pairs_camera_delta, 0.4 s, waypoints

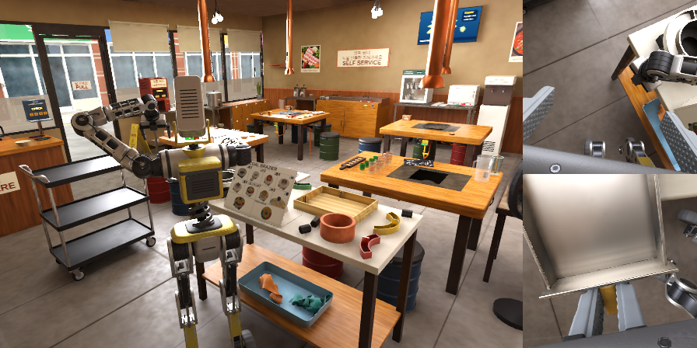R -413 157 1938, 3 94 33, 82 16 -55, 14. L -527 -190 1642, -6 66 75, 98 -8 16, 110. Base. Camera 798, -3 -94 -33

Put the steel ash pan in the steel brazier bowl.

R: position x=+1 y=-4 z=+9 rotation rx=+0.2 ry=+2.2 rz=+0.7 grip=-13 | L: position x=+0 y=+0 z=+0 | base forward=+0 left=+0 turn_left=+0.0
